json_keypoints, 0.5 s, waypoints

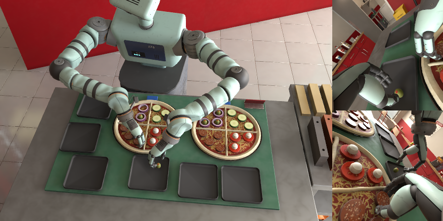R 570 80 36, 0 0 -100, 65 76 0, 30, tips 13 17 105, 18 60 106, 4 60 105. L 658 188 61, 0 0 -100, -80 60 0, 26, tips 12 -20 104, 18 -58 105, 3 -58 105. Base. Camera 1321 387 1140, -64 -16 -75, -23 97 -1
{"right": {"points": [569.8, 80.6, 156.2, 553.5, 61.1, 36.2, 586.1, 99.5, 36.1], "thumb": [12.9, 17.1, 104.5], "index": [18.0, 60.3, 105.5], "middle": [3.7, 59.7, 105.1]}, "left": {"points": [658.0, 189.0, 180.6, 640.0, 202.3, 60.5, 676.3, 174.7, 60.7], "thumb": [12.4, -20.2, 104.4], "index": [17.7, -58.5, 105.0], "middle": [3.3, -58.3, 105.2]}, "base": [0.0, 0.0, 0.000]}

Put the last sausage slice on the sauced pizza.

{"right": {"points": [569.9, 81.1, 157.4, 551.4, 59.2, 37.5, 588.1, 102.3, 37.4], "thumb": [13.0, 13.5, 104.7], "index": [18.1, 63.6, 105.6], "middle": [3.7, 63.3, 105.2]}, "left": {"points": [658.1, 189.1, 154.5, 644.5, 198.8, 34.4, 671.6, 178.3, 34.5], "thumb": [12.6, -26.6, 104.4], "index": [17.7, -51.4, 105.0], "middle": [3.3, -52.3, 105.2]}, "base": [0.0, 0.1, 0.000]}
